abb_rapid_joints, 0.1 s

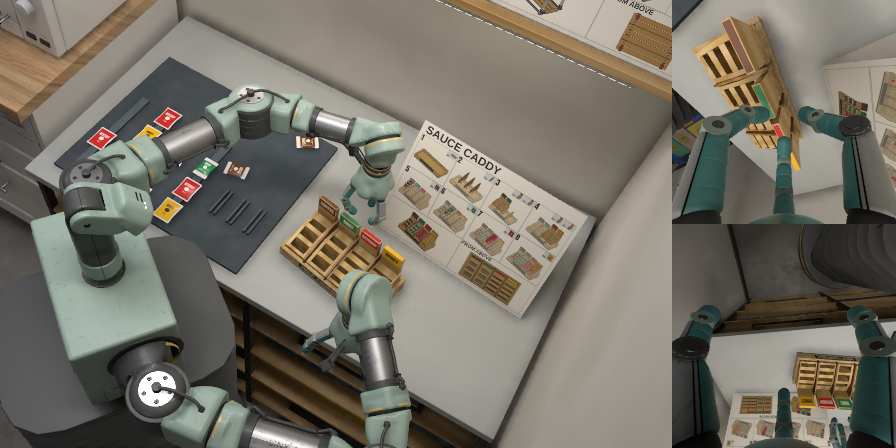R joints 91 47 -73 123 -128 132 120, 402 -207 238, 0 0 -100, 0 100 0, 142, tips 0 -82 147, 71 41 147, -71 41 147. L joints 88 19 -82 66 -131 118 41, 603 120 164, -5 -3 -100, 82 57 -6, 38, tips 0 27 146, 23 -14 147, -23 -13 147. Torso joints 346. Base. Camera 36 -671 1575, 29 46 -84, 91 -41 9
T_ROB_R: MoveAbsJ [90.8,46.6,-72.9,123.3,-127.8,131.5,120.0], vmax, fine, tool0;
T_ROB_R: g_MoveTo 142.1;
T_ROB_R: Set_thumb [0.0,-81.8,146.7];
T_ROB_R: Set_index [70.7,40.8,146.7];
T_ROB_R: Set_middle [-70.7,40.8,146.7];
T_ROB_L: MoveAbsJ [87.6,19.2,-82.1,65.8,-131.5,117.9,41.5], vmax, fine, tool0;
T_ROB_L: g_MoveTo 37.9;
T_ROB_L: Set_thumb [0.0,27.1,146.5];
T_ROB_L: Set_index [23.0,-13.6,146.5];
T_ROB_L: Set_middle [-23.5,-13.4,146.7];
Set_torso [345.6];
Set_base [0.0,0.0,0.0];

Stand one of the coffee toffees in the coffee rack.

T_ROB_R: MoveAbsJ [90.8,46.8,-72.9,123.3,-127.8,131.4,119.9], vmax, fine, tool0;
T_ROB_L: MoveAbsJ [87.7,19.1,-82.1,65.9,-131.5,117.9,41.6], vmax, fine, tool0;
T_ROB_L: g_MoveTo 38.4;
T_ROB_L: Set_thumb [0.0,27.0,146.5];
T_ROB_L: Set_index [23.2,-13.6,146.5];
T_ROB_L: Set_middle [-23.5,-13.7,147.0];
Set_base [-6.7,7.8,6.3];
